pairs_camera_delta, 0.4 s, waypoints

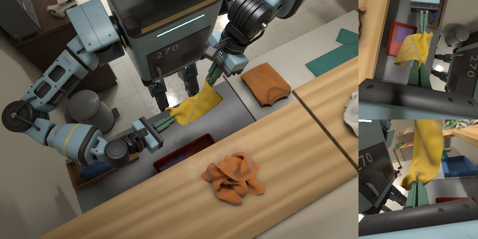R -31 3 765, 75 -49 44, 64 70 -32, 2. L 93 -119 644, -28 51 81, -47 -81 35, 3. Base. Camera 1045, -6 -37 -93

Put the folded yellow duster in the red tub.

R: position x=+0 y=+0 z=+0 grip=+31 | L: position x=+0 y=+1 z=+0 grip=+1 | base forward=+0 left=+0 turn_left=+0.0
